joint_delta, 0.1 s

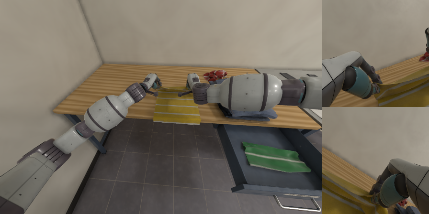R joints -56 138 66 107 2 -62 106, 885 -132 899, 59 -1 -80, 80 0 59, 0, tips 18 48 154, 30 60 154, 6 64 154. L joints 70 36 -45 107 6 -46 62, 875 83 895, 56 -32 -76, -81 0 -59, 0, tips 21 -54 153, 35 -65 155, 5 -59 154. Torso joints 375. Base. Head 5 45. Camera 235 8 1327, 70 6 -71, 9 -100 0

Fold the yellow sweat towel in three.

R494506470516437455547500t507534486i498481492m501490495 L457494515516423522518500t503471487i494520491m502509495 B500500500
